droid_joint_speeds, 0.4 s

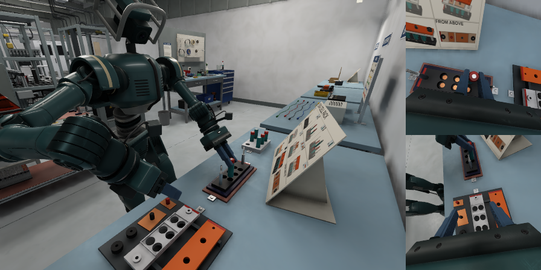R joints 47 66 -34 79 -70 92 -74, 476 -381 159, 10 64 -76, 99 -16 0, 72. L joints 49 -5 -60 85 7 -87 -127, 545 -103 99, 67 -12 -73, -18 -98 0, 20. Torso joints 425. Base. Camera 714 -645 428, -42 82 -38, 89 46 1

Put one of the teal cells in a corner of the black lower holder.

[0.00, 0.00, 0.00, 0.00, 0.00, 0.00, 0.00, 0.35, -0.02, -0.01, -0.02, -0.07, 0.00, 0.02, 0.01, 0.90, 0.000, 0.000, 0.000, 0.000]
